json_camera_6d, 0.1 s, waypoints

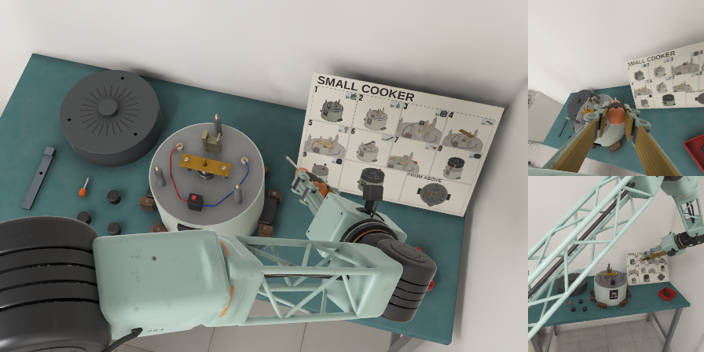R 89 19 1138, -26 -36 90, 85 35 39, 32. Base. Camera 2141, 0 -44 -90
{"arm": {"position": [0.089, 0.019, 1.138], "rotation": [0.449, -0.867, -0.215, 0.853, 0.345, 0.390], "gripper": 0.032}, "base": [0.000, 0.000, 0.000]}

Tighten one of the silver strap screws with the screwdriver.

{"arm": {"position": [0.057, -0.010, 1.118], "rotation": [0.083, -0.975, -0.204, 0.958, 0.022, 0.287], "gripper": 0.000}, "base": [0.000, 0.000, 0.000]}
